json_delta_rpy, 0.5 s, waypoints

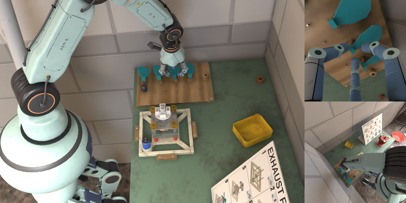R 443 159 53, 5 15 -99, 96 27 9, 28, tips 0 -22 147, 19 11 147, -19 11 147. Base. Camera 215 -779 1035, 8 64 -77, 96 -25 -10

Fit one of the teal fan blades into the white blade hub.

{"arm": {"position": {"x": 0.1, "y": 0.2, "z": -14.3}, "rotation": {"roll": 0.0, "pitch": -0.1, "yaw": 0.0}, "grip": 0.15, "thumb": {"thumb_x": 0.0, "thumb_y": 6.0, "thumb_z": 0.0}, "index": {"index_x": -4.3, "index_y": -1.9, "index_z": -0.2}, "middle": {"middle_x": 5.0, "middle_y": -3.0, "middle_z": 0.0}}, "base": {"forward": 0.0, "left": 0.1, "turn_left": 0.0}}
